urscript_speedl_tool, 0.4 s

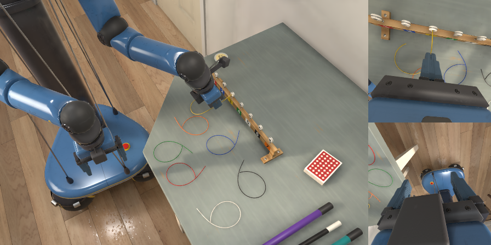R -286 789 419, 0 100 0, -92 0 -40, 94. L 37 808 624, 31 94 16, 46 0 -89, 0. Camera 1676, -7 82 57, 100 8 0

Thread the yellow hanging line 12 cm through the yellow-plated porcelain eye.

speedl(in_tool([0.000, 0.000, 0.000, 0.00, 0.00, 0.00]), a=5) # right
rq_move(0) # right
speedl(in_tool([0.060, -0.006, 0.030, 0.00, 0.44, 0.00]), a=5) # left
rq_move(255) # left
